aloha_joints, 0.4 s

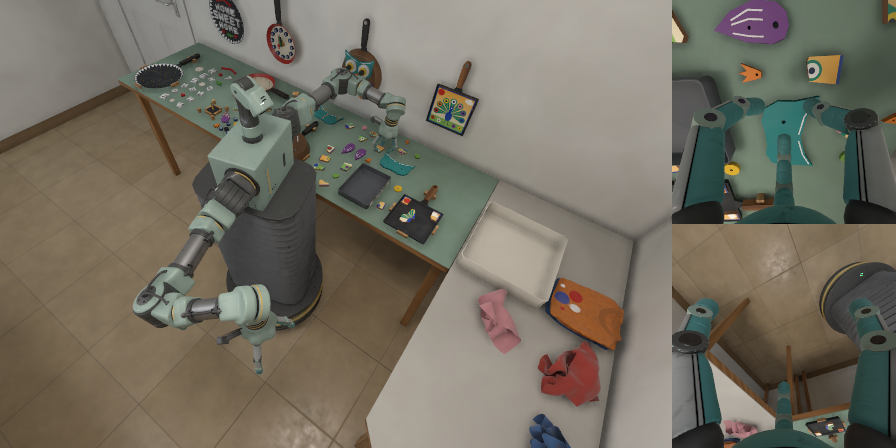R joints 142 92 -117 107 -147 152 25, 311 -538 205, 0 0 -100, -31 95 0, 142, tips 0 -82 147, 71 41 147, -71 41 147. L joints 99 79 -102 97 -125 112 85, 396 517 80, -9 4 -100, -22 97 5, 49, tips 0 32 147, 28 -16 146, -28 -16 146. Torso joints 320. Base. Camera 551 -760 1128, -16 58 -80, 94 33 5
[1.731, 1.371, -1.787, 1.701, -2.190, 1.951, 1.484, 0.34, 0.000, 0.032, 0.147, 0.028, -0.016, 0.146, -0.028, -0.016, 0.146, 2.486, 1.613, -2.049, 1.873, -2.568, 2.646, 0.444, 1.00, 0.000, -0.082, 0.147, 0.071, 0.041, 0.147, -0.071, 0.041, 0.147, 0.320, 0.000, 0.000, 0.000]

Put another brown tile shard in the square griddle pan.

[1.736, 1.587, -1.774, 1.704, -2.377, 2.159, 1.781, 0.34, 0.000, 0.032, 0.147, 0.029, -0.016, 0.146, -0.028, -0.016, 0.146, 2.485, 1.612, -2.051, 1.872, -2.566, 2.643, 0.446, 1.00, 0.000, -0.082, 0.147, 0.071, 0.041, 0.147, -0.071, 0.041, 0.147, 0.320, 0.000, 0.000, 0.000]
